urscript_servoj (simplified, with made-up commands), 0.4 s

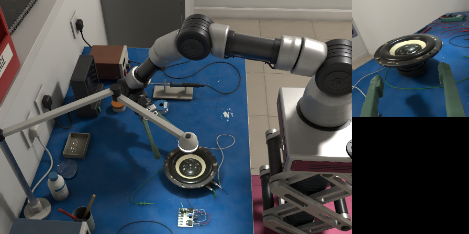R joints 9 78 0 65 40 102 23, 505 86 56, -61 73 -30, 76 64 0, 96. Torso joints 182. Camera 392 915 1092, 8 -68 -73, -100 -8 -3
servoj([0.1614, 1.3533, -0.0037, 1.1289, 0.6908, 1.7729, 0.4037])
rq_move(0)
set_torso([0.182])

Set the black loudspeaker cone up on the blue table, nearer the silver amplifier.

servoj([0.1626, 1.2795, -0.0310, 1.1372, 0.7077, 1.8420, 0.4276])
